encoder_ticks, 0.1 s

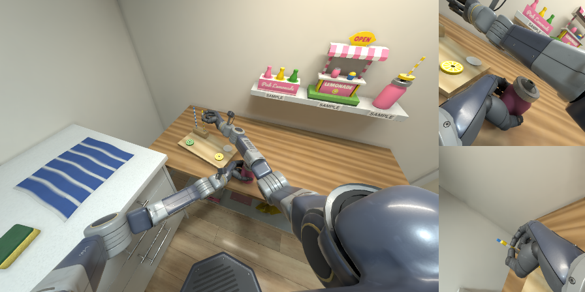R joints 17 46 -27 39 125 -25 -17, 775 -150 173, 48 88 0, 88 -48 0, 0, tips 18 36 106, 19 54 107, 6 44 72, -10 40 64, -21 39 58. L joints -2 45 -87 63 33 1 93, 425 -281 57, -30 -89 -35, -95 32 0, 57, tips 15 -11 124, 21 -82 126, 4 -84 125, -12 -84 122, -28 -80 109. Torso joints 559. Base. Head -19 47. Camera 110 -27 641, 65 -22 -73, -32 -95 0
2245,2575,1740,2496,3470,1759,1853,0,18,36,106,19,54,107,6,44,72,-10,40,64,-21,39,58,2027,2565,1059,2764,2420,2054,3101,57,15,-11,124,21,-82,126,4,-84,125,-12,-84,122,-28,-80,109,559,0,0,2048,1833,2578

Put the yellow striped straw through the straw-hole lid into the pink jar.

2247,2577,1735,2500,3467,1761,1861,0,19,46,100,22,43,101,6,44,69,-10,40,61,-20,40,55,2027,2566,1059,2764,2421,2054,3102,42,18,-52,113,20,-61,121,5,-69,122,-12,-78,121,-27,-79,109,559,0,0,2048,1834,2578
